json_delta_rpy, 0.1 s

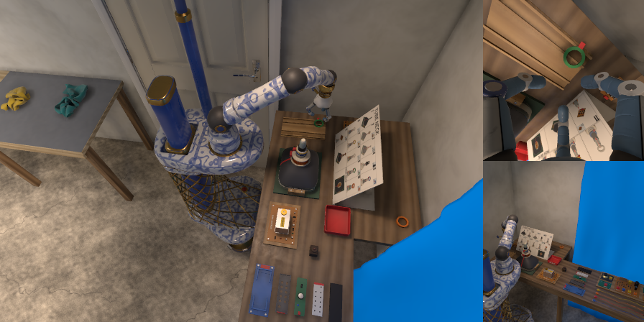R 484 322 125, -1 -1 -100, 99 14 -1, 56, tips 0 -36 137, 31 18 138, -31 18 138. Base. Camera 390 -774 1366, -17 51 -84, 98 20 -8

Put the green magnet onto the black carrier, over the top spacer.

{"arm": {"position": {"x": 2.9, "y": 11.2, "z": -19.3}, "rotation": {"roll": 0.4, "pitch": -0.4, "yaw": -2.9}}}
